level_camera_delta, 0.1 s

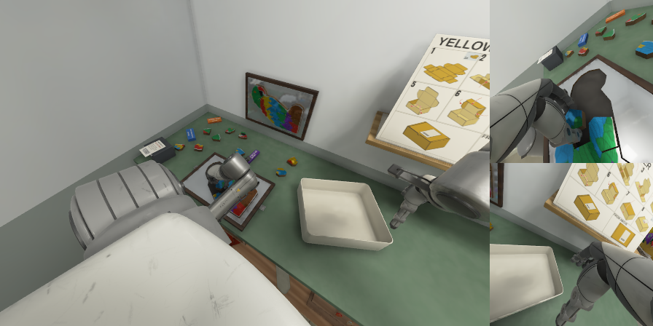R 404 414 227, 0 100 0, 77 0 64, 104, tips 9 -10 133, 25 112 135, 7 113 135, -11 113 131. L -114 669 492, 0 100 0, 83 0 -56, 38, tips 14 -23 134, 26 -76 136, 7 -77 135, -11 -46 62. Base. Head 50 47. Camera 719, 0 73 68, 100 0 0

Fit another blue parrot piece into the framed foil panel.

R500500500 L500502500500500500485t500493499i500502499m500505499r500500500 B500500500
